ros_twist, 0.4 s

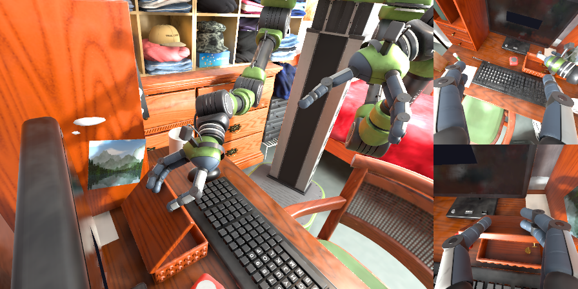R 907 -6 161, 84 -15 -52, -17 -99 0, 50, tips 0 -34 146, 12 33 147, -12 33 147. L 697 232 352, 78 -5 -62, -6 -100 0, 126, tips 0 75 145, 12 -74 147, -12 -74 147. Camera 1116 263 510, -68 -48 -56, -62 79 7

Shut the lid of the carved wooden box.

right_twist: {linear: {x: -0.065, y: 0.021, z: -0.097}, angular: {x: 0.02, y: 0.10, z: 0.00}}
right_gripper: {position: 0.050}
right_thumb: {thumb_x: 0.000, thumb_y: 0.000, thumb_z: 0.000}
right_index: {index_x: 0.000, index_y: 0.000, index_z: 0.000}
right_middle: {middle_x: 0.000, middle_y: 0.000, middle_z: 0.000}
left_twist: {linear: {x: 0.001, y: 0.000, z: -0.001}, angular: {x: 0.00, y: 0.00, z: 0.00}}
left_gripper: {position: 0.126}
left_thumb: {thumb_x: 0.000, thumb_y: 0.000, thumb_z: 0.000}
left_index: {index_x: 0.000, index_y: 0.000, index_z: 0.000}
left_middle: {middle_x: 0.000, middle_y: 0.000, middle_z: 0.000}
